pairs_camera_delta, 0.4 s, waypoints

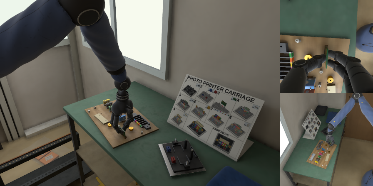R -92 187 1103, -4 89 45, -85 21 -49, 0, tips 0 -10 176, 15 11 178, -15 11 177. Base. Camera 736, -1 -88 -47

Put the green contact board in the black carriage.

position x=+0 y=-18 z=-9 rotation rx=-0.5 ry=-0.2 rz=+0.4 thumb thumb_x=+0 thumb_y=+18 thumb_z=-9 index index_x=+0 index_y=-14 index_z=-6 middle middle_x=+0 middle_y=-14 middle_z=-6 | base forward=+0 left=+0 turn_left=+0.0
